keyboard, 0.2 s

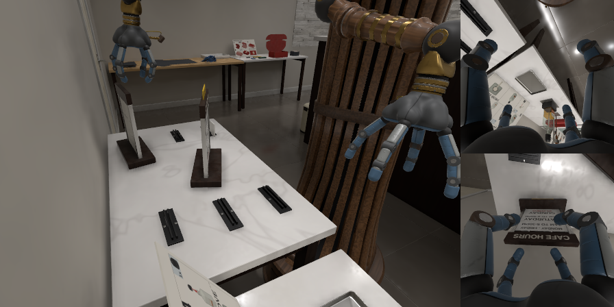R -383 182 1002, -14 99 0, -24 -4 -97, 99, tips 0 -60 179, 59 0 179, 0 59 179, -59 0 179. L 391 309 498, -19 97 -17, 78 25 57, 195, tips 0 110 179, 110 0 179, 0 -110 179, -110 0 179. Base. Camera 519, 0 47 88, 100 0 0

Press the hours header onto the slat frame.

R> d35 f7 w22 j6
